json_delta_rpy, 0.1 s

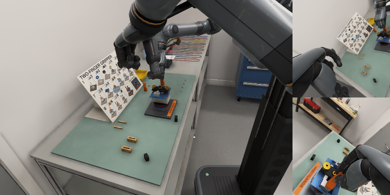R 444 -168 203, -2 5 -100, 28 96 4, 2, tips 17 36 123, 24 54 125, 6 54 124, -14 43 56. L 482 317 463, 0 0 -100, -70 71 0, 32, tips 17 -13 109, 27 -79 110, 6 -44 75, -13 -40 67. Base. Camera 425 713 660, 11 -83 -55, -99 -7 -9

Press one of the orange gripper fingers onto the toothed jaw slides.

{"right": {"position": {"x": -0.1, "y": 0.0, "z": 1.6}, "grip": 0.00}}
